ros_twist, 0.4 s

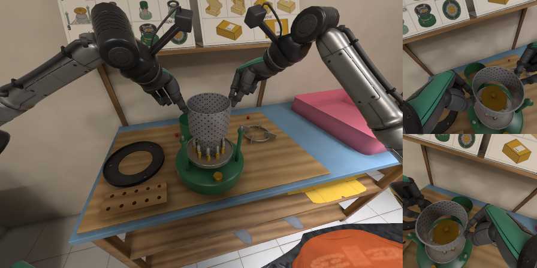R 556 63 285, -18 36 -91, 89 45 0, 0, tips 15 37 124, 16 57 126, 6 44 74, -10 40 66, -20 35 60. L 486 191 284, 21 -35 -91, -85 -53 1, 0, tips 15 -37 124, 16 -57 126, 6 -43 74, -10 -40 66, -19 -34 61. Base. Head 17 29. Camera 154 29 464, 76 26 -60, 29 -96 -4

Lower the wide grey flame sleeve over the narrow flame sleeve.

right_twist: {linear: {x: -0.005, y: -0.003, z: -0.074}, angular: {x: 0.00, y: 0.00, z: 0.00}}
right_gripper: {position: 0.000}
right_thumb: {thumb_x: 0.000, thumb_y: 0.000, thumb_z: 0.000}
right_index: {index_x: 0.000, index_y: 0.000, index_z: 0.000}
right_middle: {middle_x: 0.000, middle_y: 0.000, middle_z: 0.000}
right_ring: {ring_x: 0.000, ring_y: 0.000, ring_z: 0.000}
right_little: {little_x: 0.000, little_y: 0.000, little_z: 0.000}
left_twist: {linear: {x: -0.006, y: -0.001, z: -0.076}, angular: {x: 0.00, y: 0.00, z: 0.00}}
left_gripper: {position: 0.000}
left_thumb: {thumb_x: 0.000, thumb_y: 0.000, thumb_z: 0.000}
left_index: {index_x: 0.000, index_y: 0.000, index_z: 0.000}
left_middle: {middle_x: 0.000, middle_y: 0.000, middle_z: 0.000}
left_ring: {ring_x: 0.000, ring_y: 0.000, ring_z: 0.000}
left_little: {little_x: 0.000, little_y: 0.000, little_z: 0.000}
cmd_vel: {linear: {x: 0.000, y: 0.000}, angular: {z: 0.000}}
head: {pan: 0.00, tilt: 0.00}
